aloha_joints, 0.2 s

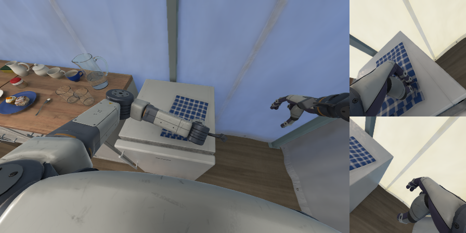R joints 77 89 -79 124 -112 58 -143, 471 -371 190, 1 0 -100, 100 9 1, 76, tips 15 2 124, 24 93 125, 6 93 125, -10 40 66, -21 39 60. L joints 65 11 -102 108 24 -88 100, 431 -63 -3, 0 0 -100, -100 8 0, 0, tips 15 -32 124, 24 -47 125, 5 -49 123, -9 -40 60, -21 -39 55. Torso joints 761. Base. Camera 120 13 591, 56 10 -83, 17 -98 0
[1.131, 0.200, -1.786, 1.885, 0.421, -1.531, 1.744, 0.00, 0.015, -0.032, 0.124, 0.024, -0.047, 0.125, 0.005, -0.049, 0.123, -0.009, -0.040, 0.060, -0.021, -0.039, 0.055, 1.349, 1.555, -1.371, 2.173, -1.957, 1.006, -2.497, 0.79, 0.015, 0.002, 0.124, 0.024, 0.093, 0.125, 0.006, 0.093, 0.125, -0.010, 0.040, 0.066, -0.021, 0.039, 0.060, 0.761, 0.000, 0.000, 0.000]

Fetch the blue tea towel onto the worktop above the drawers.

[1.129, 0.198, -1.789, 1.881, 0.420, -1.530, 1.744, 0.00, 0.019, -0.066, 0.109, 0.018, -0.032, 0.117, 0.005, -0.036, 0.116, -0.010, -0.040, 0.058, -0.021, -0.041, 0.053, 1.349, 1.554, -1.371, 2.171, -1.956, 1.006, -2.498, 0.79, 0.015, 0.001, 0.124, 0.023, 0.093, 0.125, 0.006, 0.093, 0.125, -0.010, 0.041, 0.066, -0.021, 0.039, 0.059, 0.761, 0.000, 0.000, 0.000]
